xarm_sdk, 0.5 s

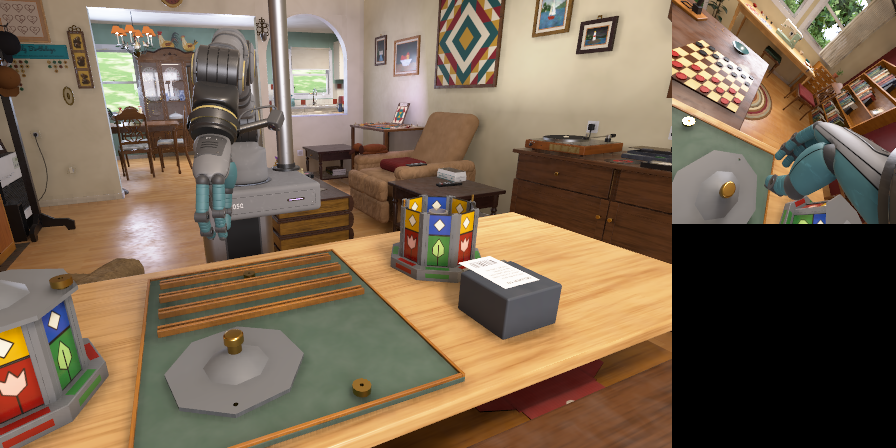R 684 -143 222, 0 0 -100, 92 -39 0, 22, tips 12 22 105, 18 57 105, 3 57 105. Base. Camera 1179 -197 381, -87 37 -32, 40 92 -2
arm.set_servo_cartesian([683.8, -143.3, 221.8, 180.0, 0.0, 66.8])
arm.set_gripper_position(229)
arm.move_thumb(12.3, 22.4, 104.5)
arm.move_index(17.6, 56.6, 105.4)
arm.move_middle(3.0, 56.6, 104.8)
base.move(0.0, 0.0, 0.0)

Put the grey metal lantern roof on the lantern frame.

arm.set_servo_cartesian([684.1, -142.8, 148.1, 180.0, 0.0, 66.8])
arm.set_gripper_position(395)
arm.move_thumb(12.4, 14.5, 104.5)
arm.move_index(17.6, 64.4, 105.4)
arm.move_middle(3.0, 64.8, 104.8)
base.move(-0.1, 0.1, 0.0)
